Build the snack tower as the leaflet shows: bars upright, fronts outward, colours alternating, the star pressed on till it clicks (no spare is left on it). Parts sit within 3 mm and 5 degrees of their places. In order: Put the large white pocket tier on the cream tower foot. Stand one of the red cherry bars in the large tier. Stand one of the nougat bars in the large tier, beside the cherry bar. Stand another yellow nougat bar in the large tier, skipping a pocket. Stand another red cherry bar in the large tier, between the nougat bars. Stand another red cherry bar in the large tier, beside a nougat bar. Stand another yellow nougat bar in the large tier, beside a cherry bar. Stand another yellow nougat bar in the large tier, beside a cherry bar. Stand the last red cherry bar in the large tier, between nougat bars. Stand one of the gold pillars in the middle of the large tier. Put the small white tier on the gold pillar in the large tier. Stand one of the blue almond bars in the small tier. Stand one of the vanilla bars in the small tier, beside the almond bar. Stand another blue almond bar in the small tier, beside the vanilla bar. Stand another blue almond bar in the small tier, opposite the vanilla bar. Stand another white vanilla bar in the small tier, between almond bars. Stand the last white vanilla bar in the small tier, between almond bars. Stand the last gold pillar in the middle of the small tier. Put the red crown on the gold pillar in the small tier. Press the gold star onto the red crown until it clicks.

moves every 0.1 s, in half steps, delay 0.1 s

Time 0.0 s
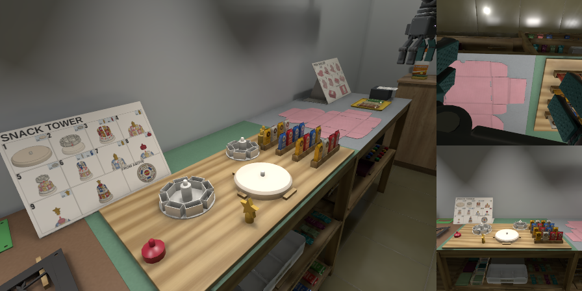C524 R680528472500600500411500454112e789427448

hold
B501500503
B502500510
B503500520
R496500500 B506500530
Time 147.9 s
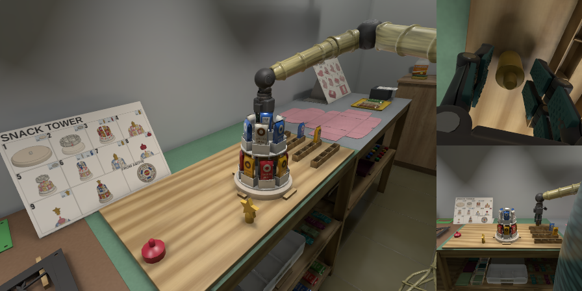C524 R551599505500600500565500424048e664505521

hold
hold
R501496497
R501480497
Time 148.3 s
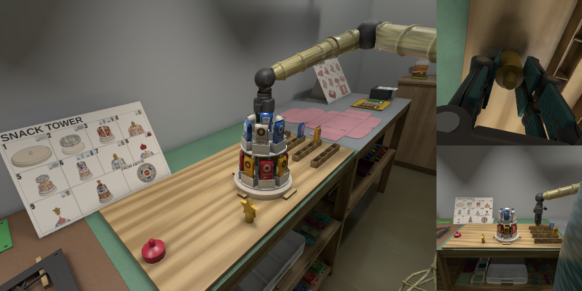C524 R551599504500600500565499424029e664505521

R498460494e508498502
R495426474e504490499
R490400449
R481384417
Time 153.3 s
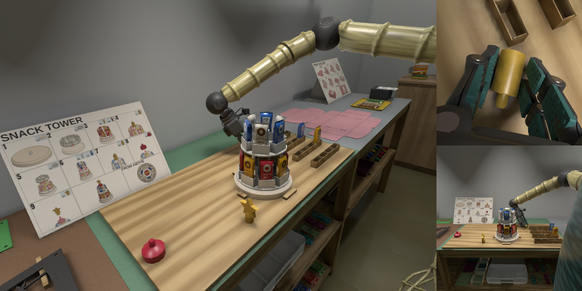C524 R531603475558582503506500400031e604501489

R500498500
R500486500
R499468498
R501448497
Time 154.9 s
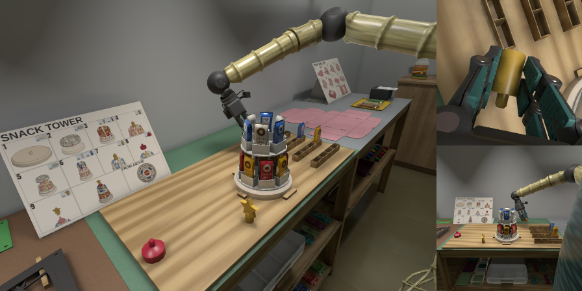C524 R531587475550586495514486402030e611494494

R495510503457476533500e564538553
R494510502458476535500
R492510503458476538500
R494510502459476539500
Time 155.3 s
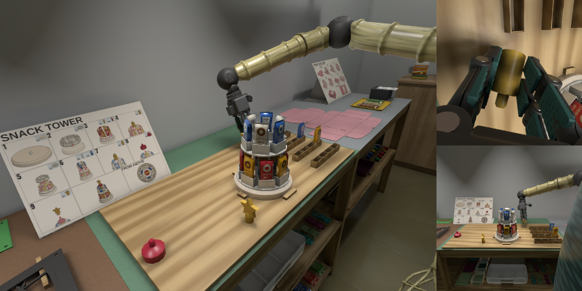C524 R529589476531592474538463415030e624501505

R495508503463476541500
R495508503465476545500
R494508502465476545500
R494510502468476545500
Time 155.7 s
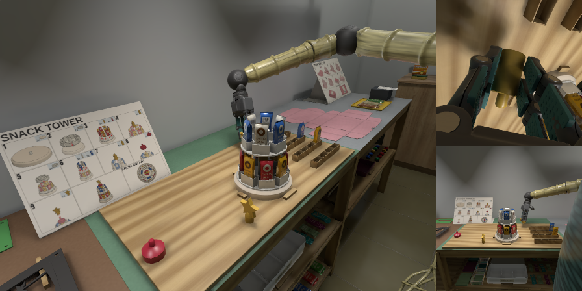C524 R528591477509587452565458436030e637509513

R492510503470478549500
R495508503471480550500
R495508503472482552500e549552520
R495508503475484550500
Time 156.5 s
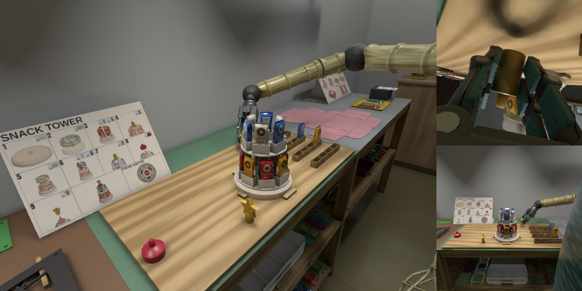C524 R525595479475559423594497467030e654527520

R501500497
hold
hold
R499510498
R499522498
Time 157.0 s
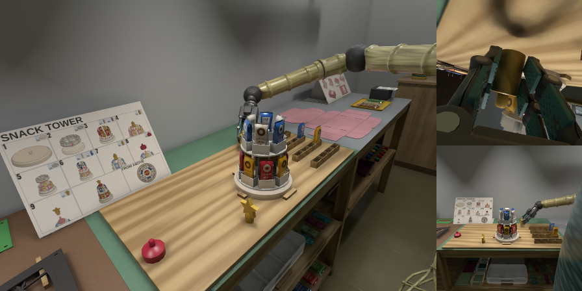C524 R525595479473557422595500468030e656528521

R501524497
R502518499
R502512499
R499510498
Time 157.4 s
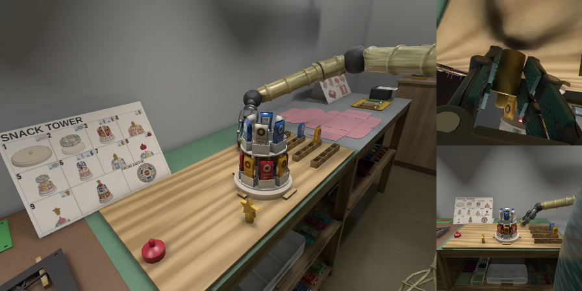C524 R525600478474557422595500468030e654529520

R499510498
R500508500
hold
R501500497
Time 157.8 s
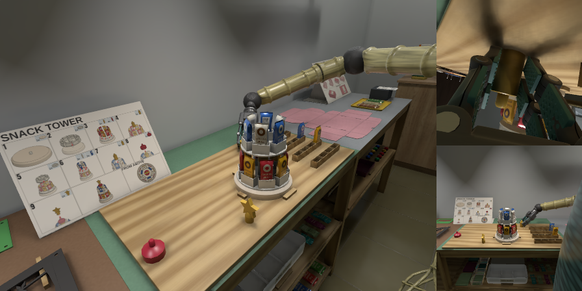C524 R525603478474557422595500468030e654530520

hold
hold
R502500499499500498520
hold
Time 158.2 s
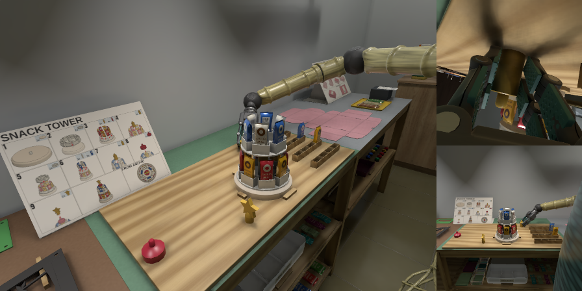C524 R525603478473557422595500467030e654530520

hold
R499498498
R501494504
R506486516
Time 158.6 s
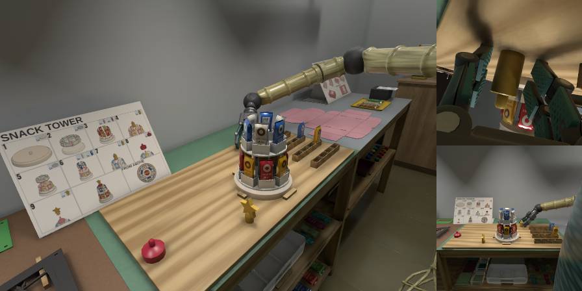C524 R525603478474557422595499468050e654530520

R510474529
R516460542
R514448536e526490507
R507440517
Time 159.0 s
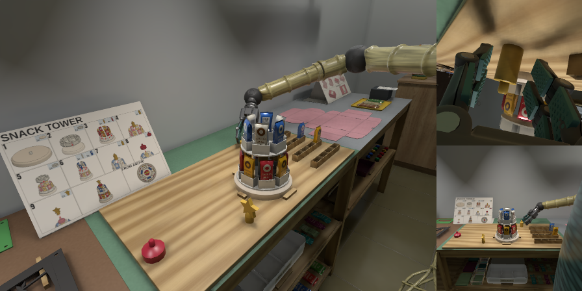C524 R527597485474557422594499467050e657528521

R498446497511500495500
R494460480531502485500
R491470472543504479500
R491474472546506479500
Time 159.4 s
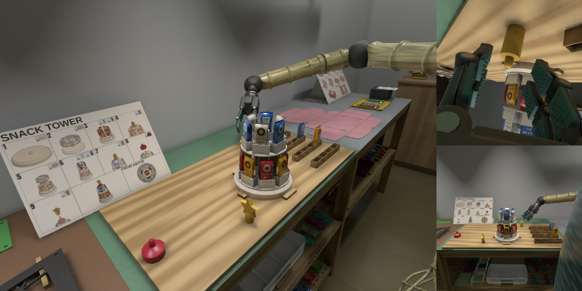C524 R528587486476566429594498466050e658523521

R491480472546508479500e469458489
R492486474546508479500
R492492477547508481500
R493498478546506482500
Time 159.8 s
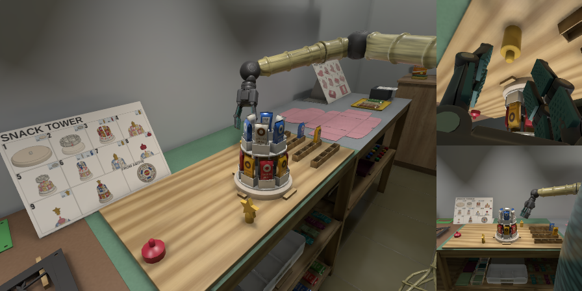C524 R526583480486589457591495460050e652513519

R494504480544508483500
R492506481541508485500e444468473
R493504483533506488500
R497504488522504490500
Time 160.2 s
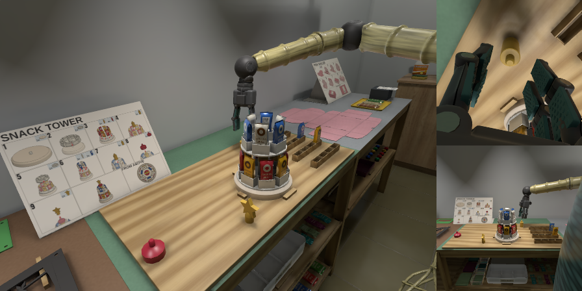C524 R524583476496599488588498453050e641504514

R500502493513502494500
hold
hold
hold
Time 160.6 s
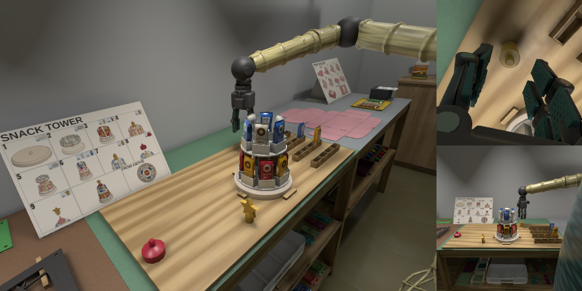C524 R524583475500600499587499451050e635501511

hold
hold
R501500497
hold
R499500498
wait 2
R502520499500500500497
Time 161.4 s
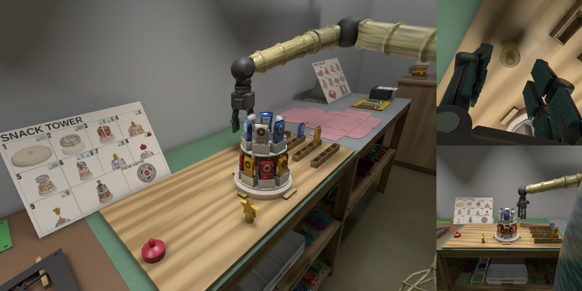C524 R524584475500600499587499451050e635501511

R502542499
R500556500
R500556500e490526499
R501544497
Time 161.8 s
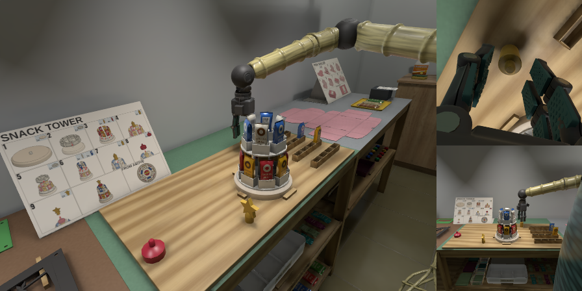C524 R524592475501600499587499451047e634503511

R501528497
R501512497
R501502497501500502469
hold
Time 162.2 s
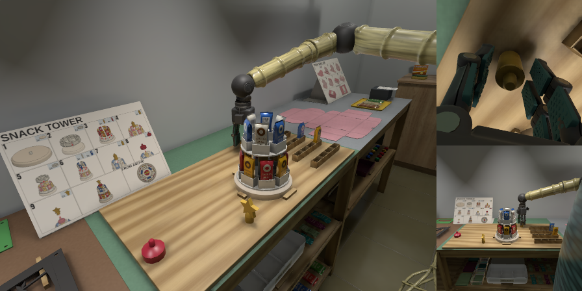C524 R524599475501600499587499451047e633506511

hold
hold
R500496500
R500480500
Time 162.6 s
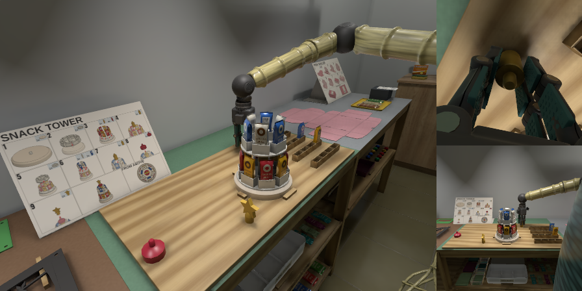C524 R524599474500600500587500451029e633506511

R500460500
R501428497e511478502
R501402494e513470501
R503388483e511462498
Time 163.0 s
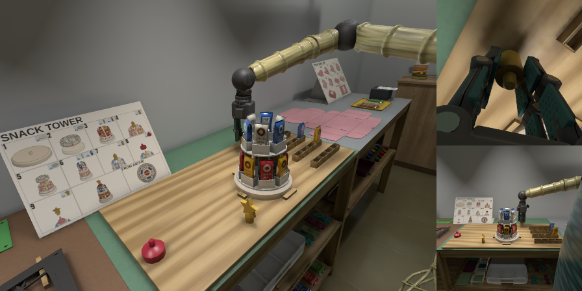C524 R524590475500600500587500451029e635503511

R506388465e506458494
R510386431e494456487
R513386400e484448479
R516386384e477444472
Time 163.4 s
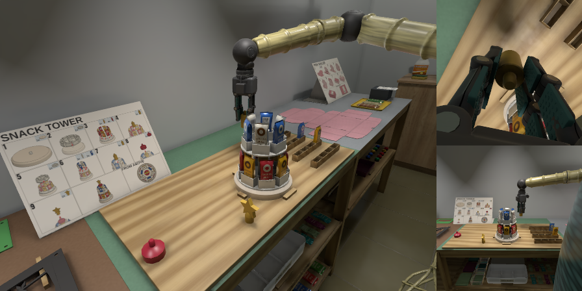C524 R525565467499600500587500451029e636494510

R518388378e471442467
R518404375e466446463
R516428376e462452461
R516470379e457466461
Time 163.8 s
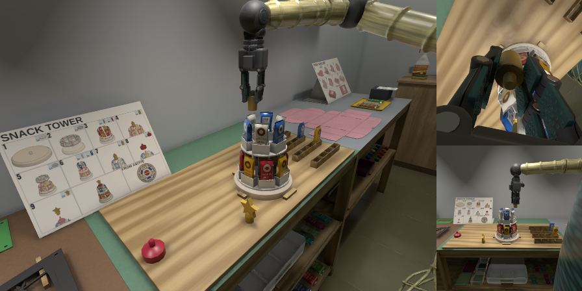C524 R529542441499600500587501451029e631482504

R517504388e457480464
R514528419e466494474
R507536450e476506485
R503524476
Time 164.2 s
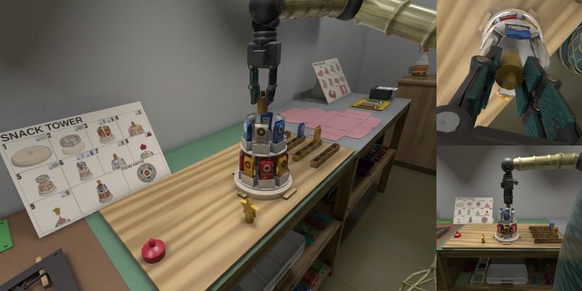C524 R532540418500600501587501451029e623476496

R502508492
hold
hold
R500514500
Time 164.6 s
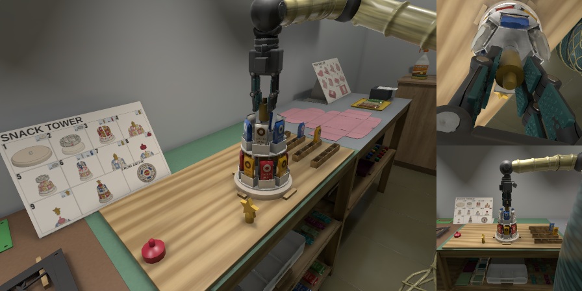C524 R532543415500600500587500451029e621477495

R500528500
R502528499
R501520497
R501518497
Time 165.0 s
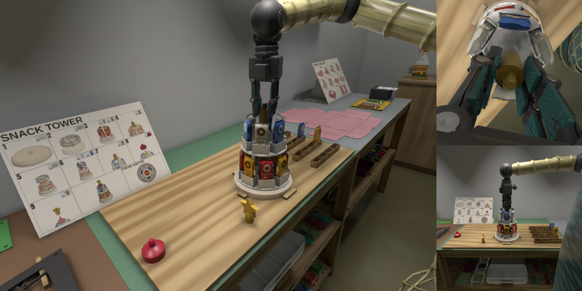C524 R532548415500600500587500451029e621479495

R500516500
R500510500
hold
hold
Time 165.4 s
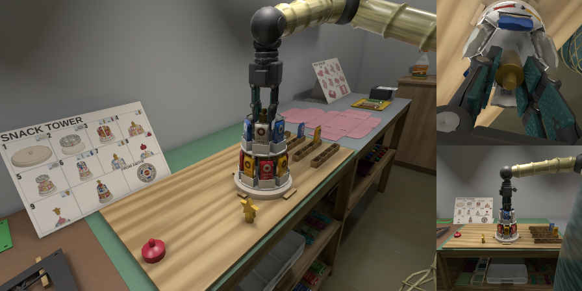C524 R532551415500600500587500451029e620480496

hold
hold
hold
hold
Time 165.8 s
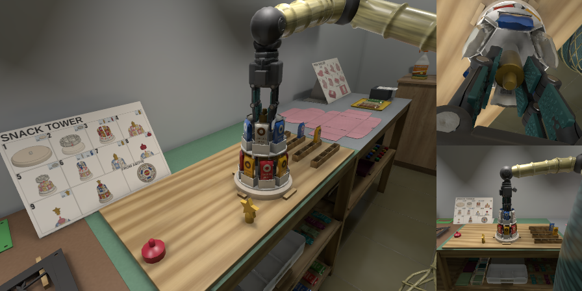C524 R532551415500600500587500451029e620480496

hold
hold
hold
hold
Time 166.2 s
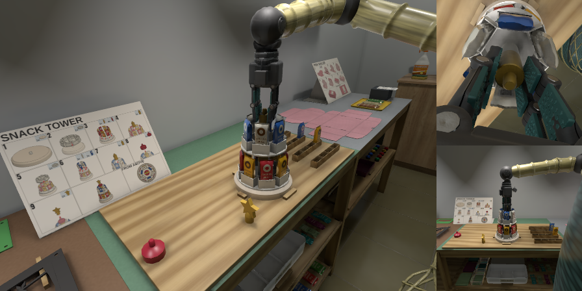C524 R532551415500600500587500451029e620480496

hold
hold
R500500500500500500510
hold
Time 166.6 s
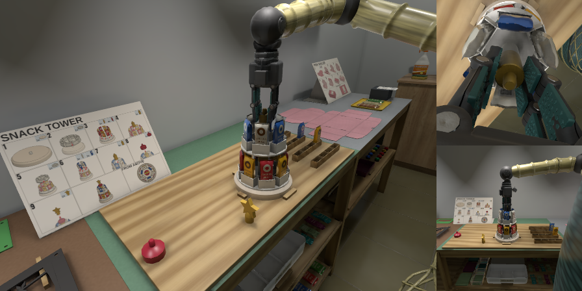C524 R532551415500600500587500451029e620480496

hold
hold
hold
R502488499e498504501
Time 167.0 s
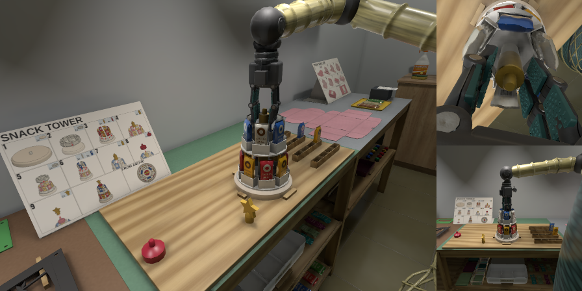C524 R532551415500600500587500451039e620480496

R502474499
R499454498
R497436495500500500533
R481442482
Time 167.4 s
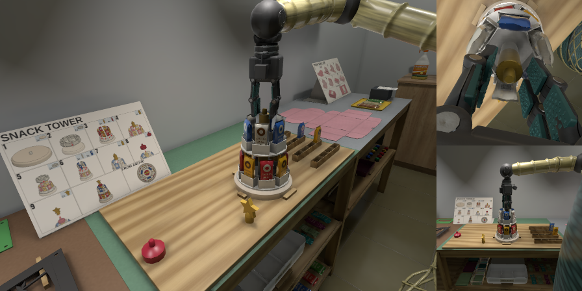C524 R532546415500600500587500451039e621478496

R462466465e461486463
R439492447e439494447
R421502432e423494431
R413516423500500500500e414502420
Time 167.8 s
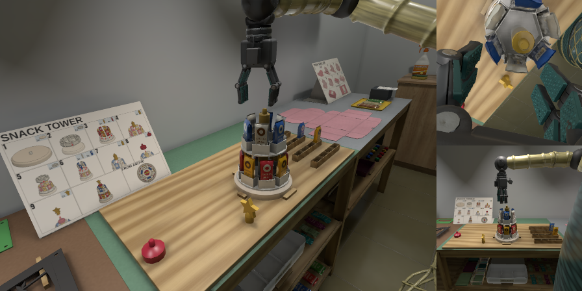C524 R524538408500600500587499451072e614474488

R412540422e414514418
R410562423e416526417
R411576424e418538415
R412580422e420548412
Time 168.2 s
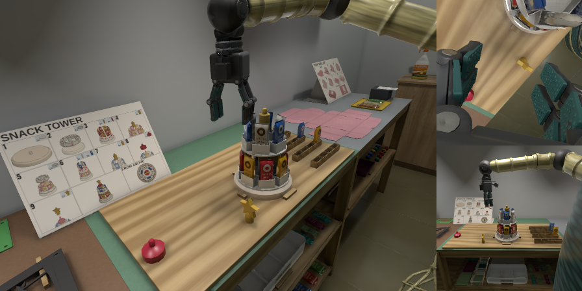C524 R505545392501600500587499451072e595477470

R411580420e425550406
R412580422e429554401
R411580424e434560397
R410582423e439566389
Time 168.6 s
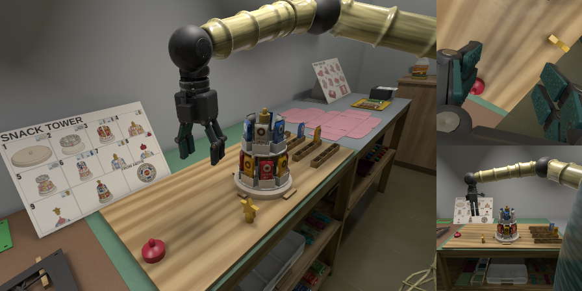C524 R485562375502600500587498451072e578488448

R412582422e445570381
R413580423e455574374
R416578428e463582368
R432570442
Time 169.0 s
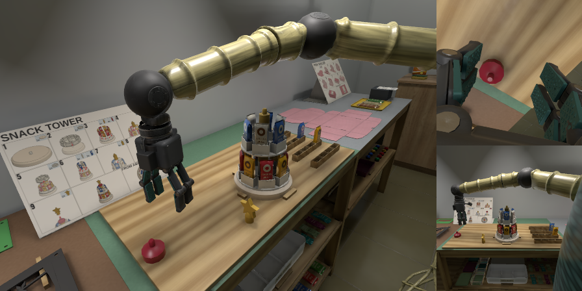C524 R465580358502600499587498451072e565504421

R457554461
R478528481
R491510494
hold
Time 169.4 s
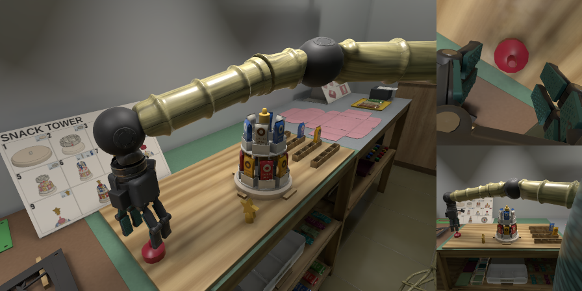C524 R455591349502600499587498451072e561516401

hold
R500502500
R507516503
R512534504
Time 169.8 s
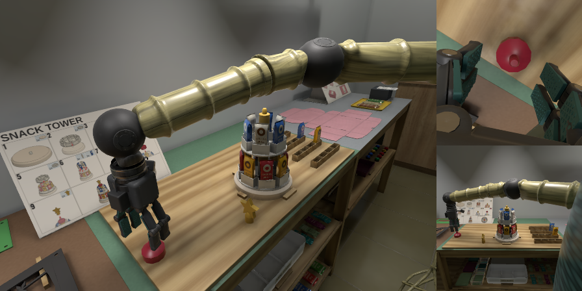C524 R455592349501600500587499451072e561516400

R509550503
R503556501
R499546498
R500530500e498522497
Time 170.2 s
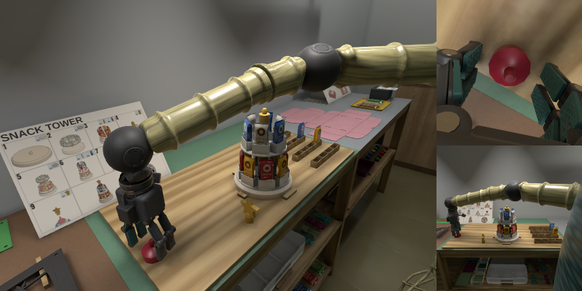C524 R456602349501600500587499451072e561520402

R501514502e500514500
R502504499500500500466e501506502
hold
hold
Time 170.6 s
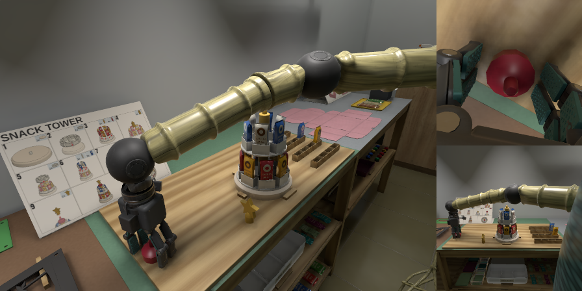C524 R456606349501600500587499451070e561523402

hold
R498496501
R499482503
R504462502
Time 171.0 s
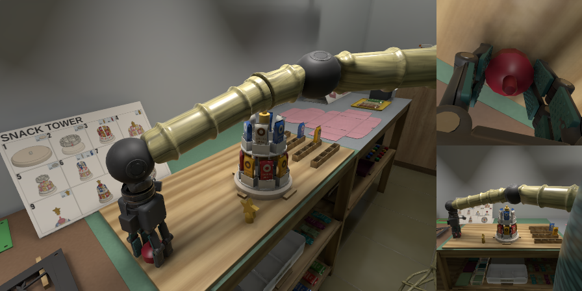C524 R456606349501600500587499451051e561524401

R517432515500498500500
R534408530e513426578
R559390552500498500500e523412614
R579388568499496498500e537406632
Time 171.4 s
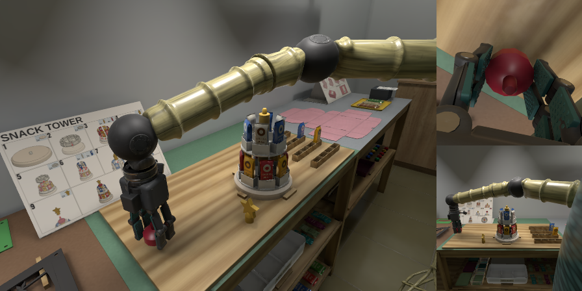C524 R460592352500600500588500452051e562512411

R587388577498494497500e549410631
R591386579499494496500e557416623
R591386579499496496500e563424614
R591388579499496496500e570428605
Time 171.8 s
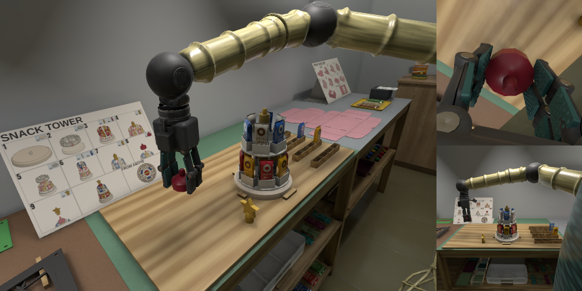C524 R478568368499600500590501455051e573492440

R591392579501494497500e574436597
R591396579501494497500e579444594
R591418579e579460590
R591446579501496497500e579474587
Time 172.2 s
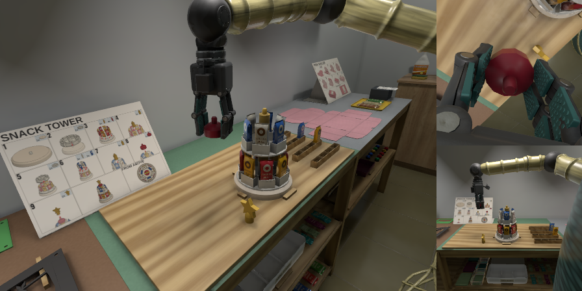C524 R498544386499600500591501459051e590477463

R591474579501494497500e579488587
R588492578499494496500e577502583
R586498575499496496500e578508578
R580500570501496497500e575510570
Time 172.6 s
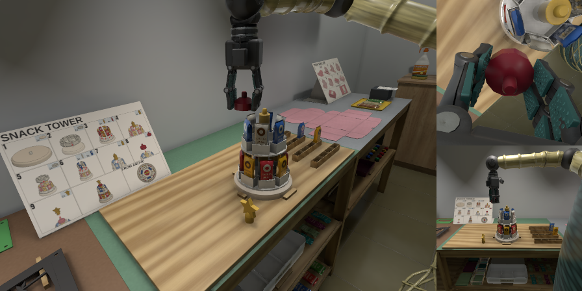C524 R518537403499600500593500462051e608474483

R560506551e558510551
R537510531501498497500e535510532
R516508513
hold
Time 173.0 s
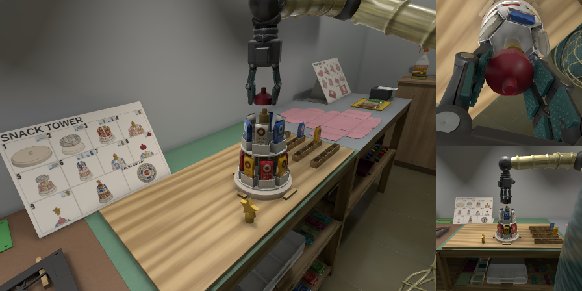C524 R532538415500600499593500464051e621476495

hold
hold
R502514499
R502528499
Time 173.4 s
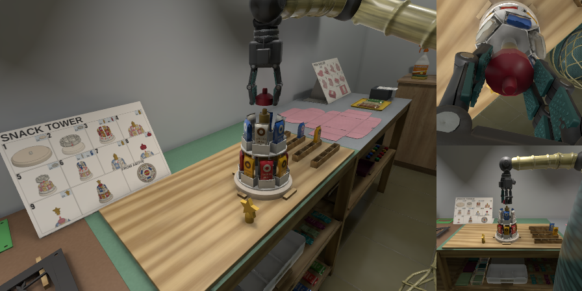C524 R532539415501600500593499464051e621476495

R500528500501502502500
R500522500
R501518497498500501500
R501516497
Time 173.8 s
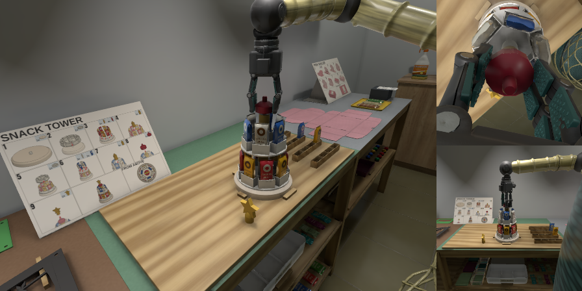C524 R532545415500600500593500464051e621478495

R500510500
hold
hold
R500502500502500499513
hold
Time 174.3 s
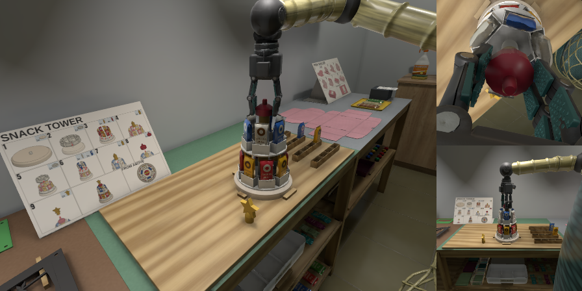C524 R532546415500600499593500464051e621479496

R500502500500500500500
R502500499
R502490499e501504502
R499472498e503496501
